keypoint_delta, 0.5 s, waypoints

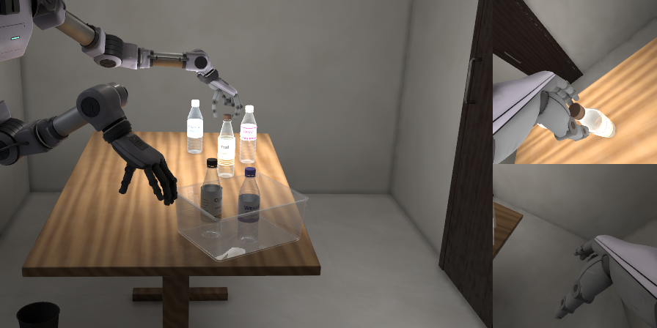R -199 528 1322, 0 100 0, 96 0 -27, 96, tips 15 -12 123, 26 105 124, 5 106 125, -16 106 122, -40 102 103. L -52 590 2267, -1 100 0, -100 -1 -6, 52, tips 15 -11 125, 23 -78 126, 5 -76 126, -11 -40 66, -27 -38 60. Base. Camera 826, 1 32 95, 100 -4 0

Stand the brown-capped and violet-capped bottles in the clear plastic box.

R500500500 L500499501519501501483500498t500493500i498512500m500511500r500500500l500500500 B500500500
